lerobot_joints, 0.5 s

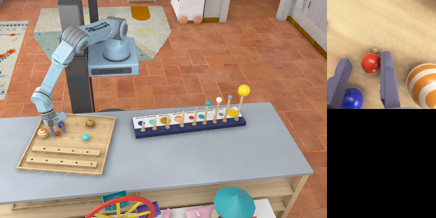R joints 116 68 -24 91 68 52 33, -272 -483 25, 19 -37 -91, -88 -47 0, 40. Torso joints 511. Camera 27 -1695 1199, 15 75 -65, 99 -15 5
{"j1.pos": 116.4, "j2.pos": 67.8, "j3.pos": -24.1, "j4.pos": 90.7, "j5.pos": 67.6, "j6.pos": 51.6, "j7.pos": 32.6, "grip.pos": 55, "t1.pos": 510.7}

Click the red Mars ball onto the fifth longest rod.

{"j1.pos": 116.5, "j2.pos": 67.8, "j3.pos": -24.1, "j4.pos": 90.7, "j5.pos": 67.6, "j6.pos": 51.7, "j7.pos": 32.6, "grip.pos": 0, "t1.pos": 510.7}
